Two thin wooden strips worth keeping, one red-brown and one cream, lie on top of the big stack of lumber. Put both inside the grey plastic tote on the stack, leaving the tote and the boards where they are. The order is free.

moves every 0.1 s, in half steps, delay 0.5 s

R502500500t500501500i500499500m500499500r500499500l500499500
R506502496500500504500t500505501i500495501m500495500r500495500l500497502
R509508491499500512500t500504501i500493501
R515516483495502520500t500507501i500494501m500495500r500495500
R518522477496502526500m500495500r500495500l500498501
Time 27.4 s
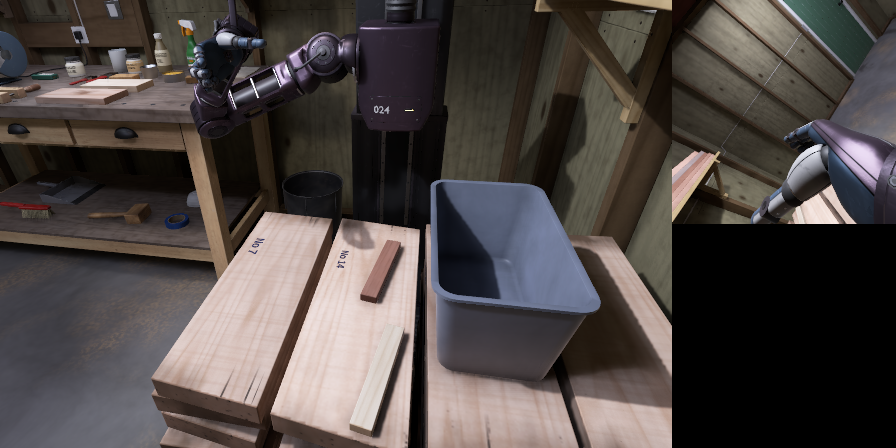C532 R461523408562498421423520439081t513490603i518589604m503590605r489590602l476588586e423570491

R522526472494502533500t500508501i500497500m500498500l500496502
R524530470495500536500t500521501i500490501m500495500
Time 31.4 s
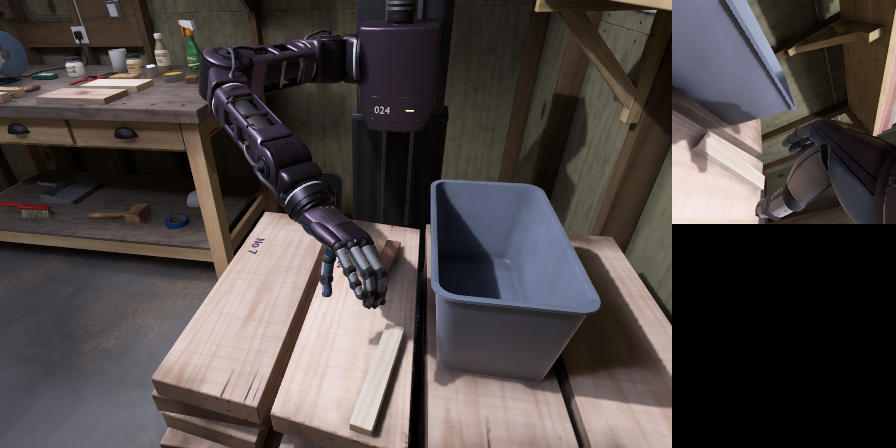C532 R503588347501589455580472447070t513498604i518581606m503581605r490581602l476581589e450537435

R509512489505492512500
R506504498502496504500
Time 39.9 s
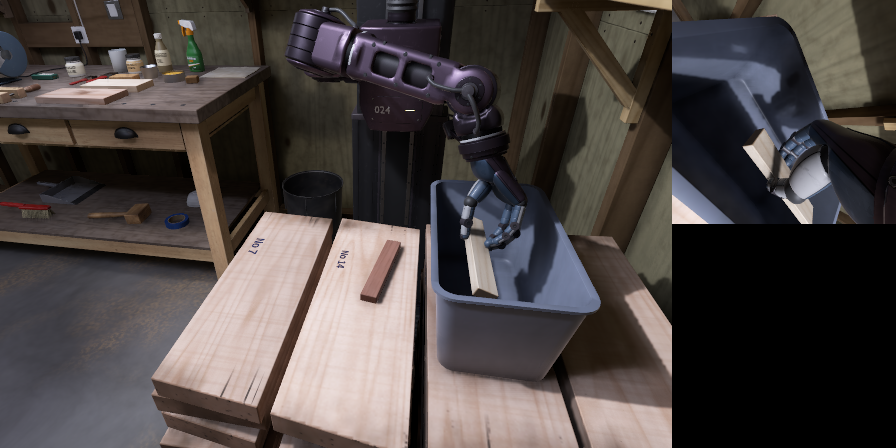C532 R549584370457585469590539481023t512521604i518556605m504557605r490548601l477552592e493525423

R502524502t502519494i500486496m500492497e496544502
R500512502t502518494i500487496
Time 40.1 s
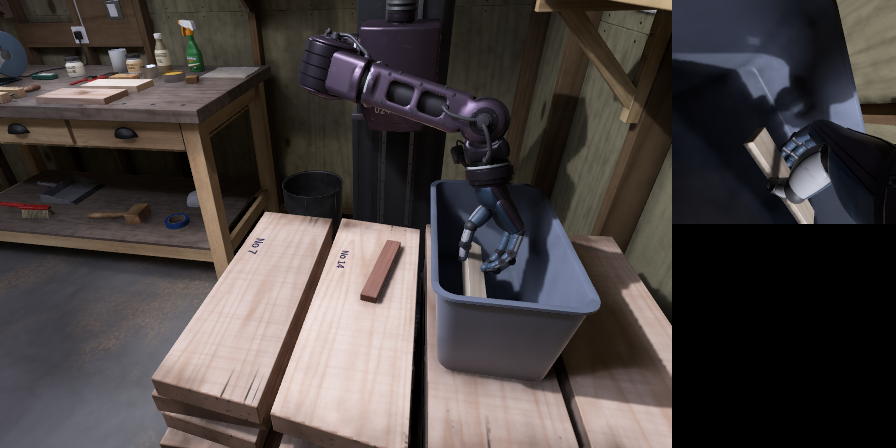C532 R550595370449580468586546478022t513522604i518557606m503557605r490548601l477552592e497534421

hold
hold
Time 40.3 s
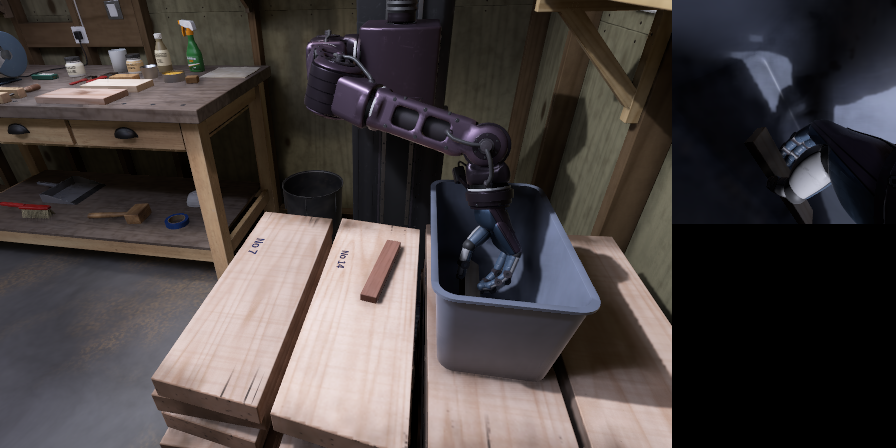C532 R550603370446578468584549477022t513522604i518557606m504557606r490548601l477552592e499541421

hold
R500494502t501514496i499490497m500494498
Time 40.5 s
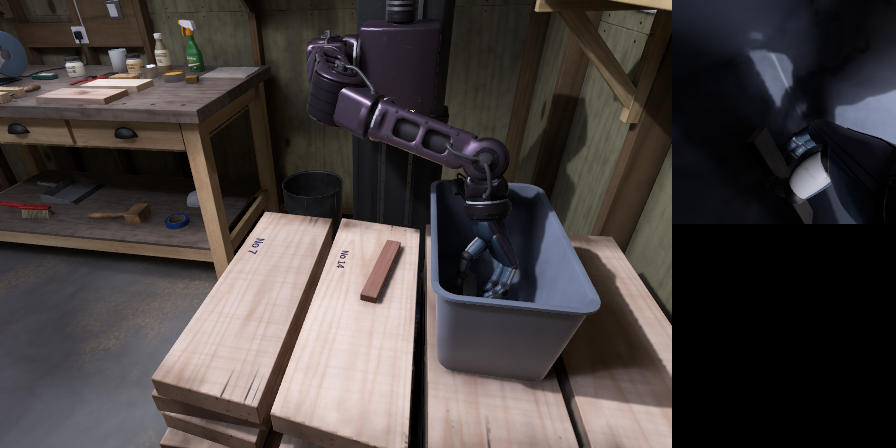C532 R550607370446578468584549477022t513522604i517557606m504557606r490548601l477552592e499545421

R500490502t500505499i500497499m500498499e496502500
Rt500499500i500501500m500501500r500501500l500501500e498506500
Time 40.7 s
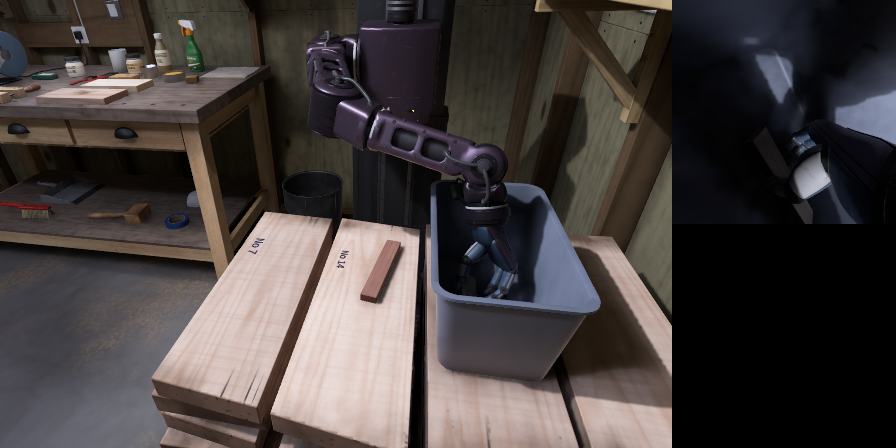C532 R550609370446578468584549477023t513522604i518557606m503557606r490548601l477552592e499548421

Rt500497500i500503500m500504500r500504500l500504500
Rt500496500i500505500m500505500r500506500l500506500
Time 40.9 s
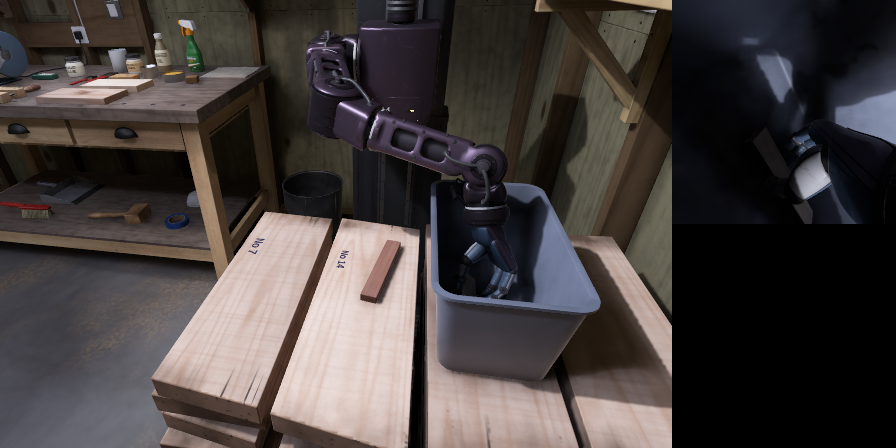C532 R550609370446578468584549477023t513522604i518557606m503557606r490548601l477552592e498548421

Rt500492500i500509500m500509500r500514501l500511500
Rt500494500i500507500m500506500l500511500
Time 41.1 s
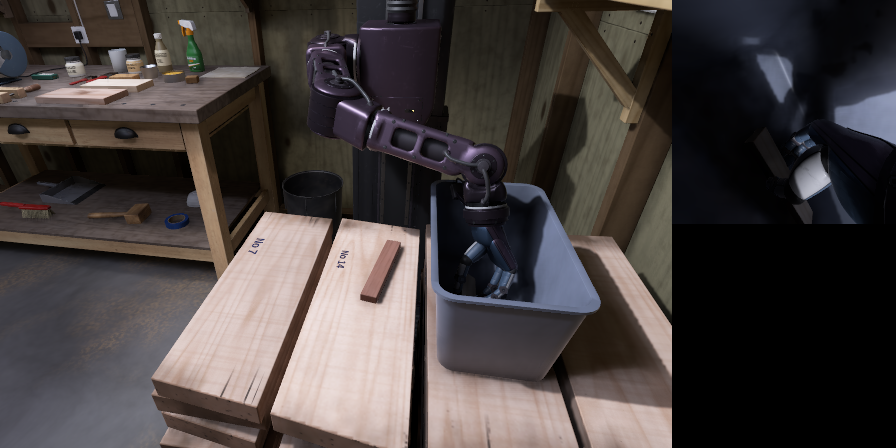C532 R550608370446578468584549477023t513521604i518557605m503557606r490548601l477552592e498548421

Ri500504500r500511501l500510499
Rt500499500r500506500
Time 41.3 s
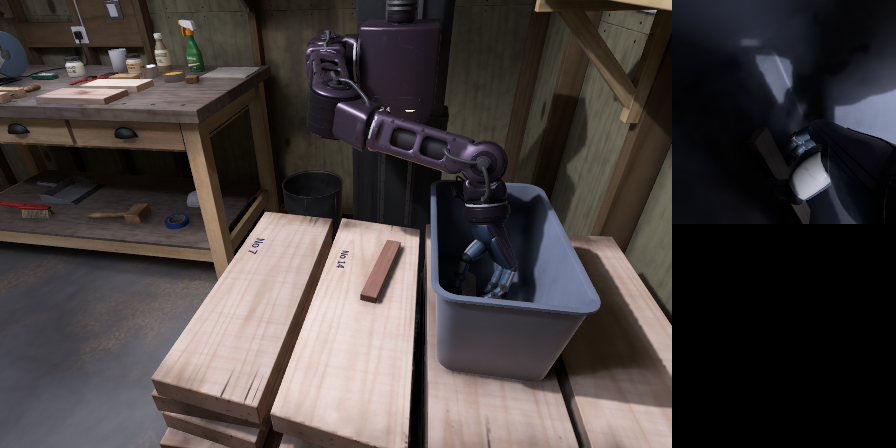C532 R550608370446578468584549477026t513520604i518558605m503558606r490548601l477552592e498549421

R502494502t500494501i500505500m500505500r500509500l500508500
R504478502t500485501i500514500m500514500r500516500l500514498
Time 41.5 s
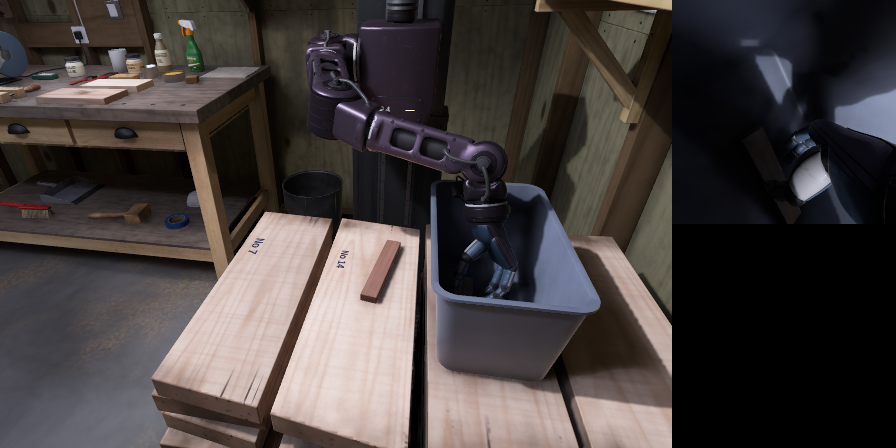C532 R550608370446578468584549477031t513518604i518561605m503561606r490552601l477556592e498549421

R506456502500500498500t500486500r500515500e498488498
R506432500500500496500e492476499
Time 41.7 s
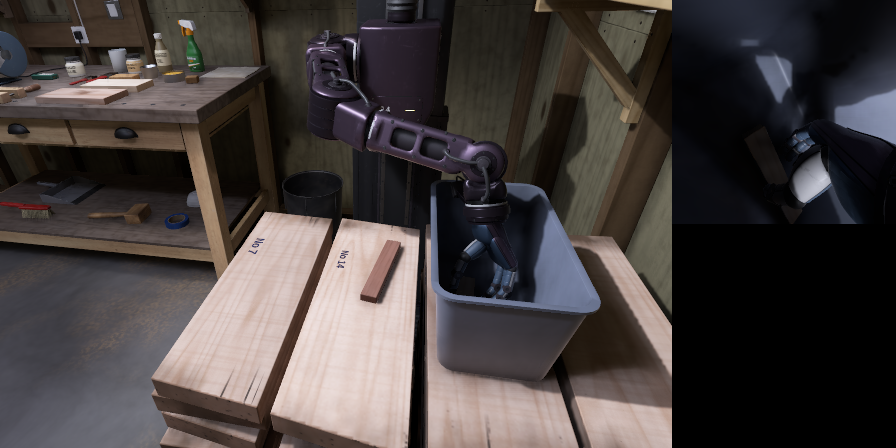C532 R550608370446578468584549477040t513513604i518566606m503566606r490561602l477564592e498549421

R506416500501500492500t500497499e486462499
R508402499501498486500
